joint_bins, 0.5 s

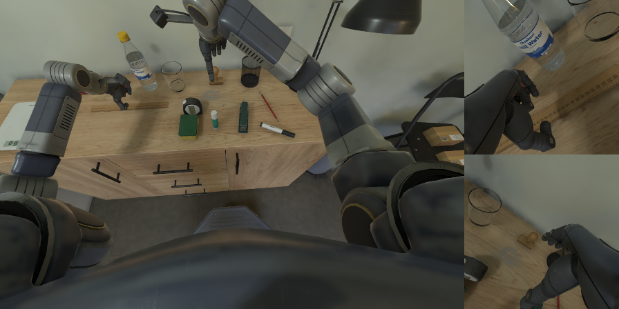R joints 3 80 -59 76 37 -99 56, 577 26 186, 0 0 -100, 100 0 0, 96, tips 15 -12 123, 21 106 124, 4 106 125, -13 107 122, -28 104 102. L joints 59 62 -69 78 51 -66 10, 597 365 33, 0 0 -100, -100 0 0, 28, tips 16 -17 107, 16 -77 107, 6 -43 75, -10 -40 66, -22 -39 60. Torso joints 495. Camera 95 -3 534, 43 -3 -90, -8 -100 0

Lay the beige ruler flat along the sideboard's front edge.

128 128 128 128 128 128 128 255 128 128 128 128 128 128 128 128 128 128 128 128 128 128 128 128 124 127 127 125 131 128 74 128 128 128 128 128 128 128 128 128 128 128 128 128 128 128 128
